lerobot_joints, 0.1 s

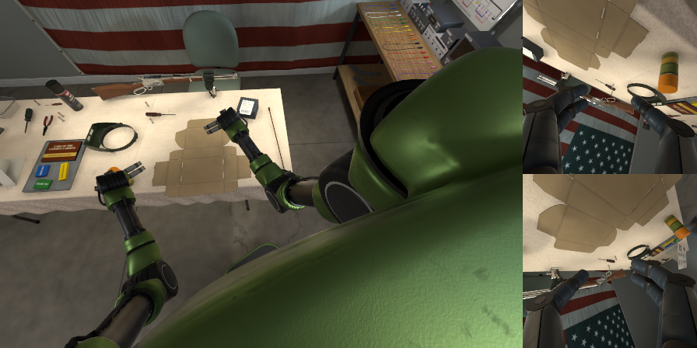R joints 0 17 79 -21 -56 -79, 728 -198 1021, 61 39 -69, -28 92 28, 60, tips 0 -39 145, 12 38 146, -12 38 146. L joints -1 14 83 -24 -58 -74, 713 203 1019, 64 -34 -69, 20 94 -28, 60, tips 0 39 145, 12 -38 147, -12 -38 147. Torso joints 802. Base. Head -34 64. Camera 85 -34 1786, 36 -25 -90, -56 -83 0
{"right_j1.pos": 0.0, "right_j2.pos": 17.1, "right_j3.pos": 79.0, "right_j4.pos": -20.6, "right_j5.pos": -55.7, "right_j6.pos": -79.4, "right_grip.pos": 47, "right_thumb_x.pos": 0.0, "right_thumb_y.pos": -39.0, "right_thumb_z.pos": 145.5, "right_index_x.pos": 11.5, "right_index_y.pos": 37.8, "right_index_z.pos": 146.4, "right_middle_x.pos": -11.5, "right_middle_y.pos": 37.8, "right_middle_z.pos": 146.4, "left_j1.pos": -0.9, "left_j2.pos": 14.4, "left_j3.pos": 82.6, "left_j4.pos": -24.3, "left_j5.pos": -58.4, "left_j6.pos": -73.8, "left_grip.pos": 48, "left_thumb_x.pos": 0.0, "left_thumb_y.pos": 39.2, "left_thumb_z.pos": 145.2, "left_index_x.pos": 11.5, "left_index_y.pos": -38.2, "left_index_z.pos": 146.6, "left_middle_x.pos": -11.5, "left_middle_y.pos": -38.2, "left_middle_z.pos": 146.6, "t1.pos": 801.5, "forward.pos": 0.0, "left.pos": 0.0, "turn_left.pos": 0.0, "pan.pos": -33.9, "tilt.pos": 64.0}

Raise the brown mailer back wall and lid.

{"right_j1.pos": 0.1, "right_j2.pos": 17.1, "right_j3.pos": 79.0, "right_j4.pos": -20.6, "right_j5.pos": -55.6, "right_j6.pos": -79.5, "right_grip.pos": 47, "right_thumb_x.pos": 0.0, "right_thumb_y.pos": -39.3, "right_thumb_z.pos": 144.9, "right_index_x.pos": 11.5, "right_index_y.pos": 38.2, "right_index_z.pos": 146.4, "right_middle_x.pos": -11.5, "right_middle_y.pos": 38.2, "right_middle_z.pos": 146.4, "left_j1.pos": -1.0, "left_j2.pos": 14.4, "left_j3.pos": 82.7, "left_j4.pos": -24.4, "left_j5.pos": -58.4, "left_j6.pos": -73.8, "left_grip.pos": 48, "left_thumb_x.pos": 0.0, "left_thumb_y.pos": 38.9, "left_thumb_z.pos": 145.0, "left_index_x.pos": 11.5, "left_index_y.pos": -38.3, "left_index_z.pos": 146.5, "left_middle_x.pos": -11.5, "left_middle_y.pos": -38.3, "left_middle_z.pos": 146.5, "t1.pos": 801.5, "forward.pos": 21.0, "left.pos": 57.8, "turn_left.pos": -5.9, "pan.pos": -33.9, "tilt.pos": 64.0}
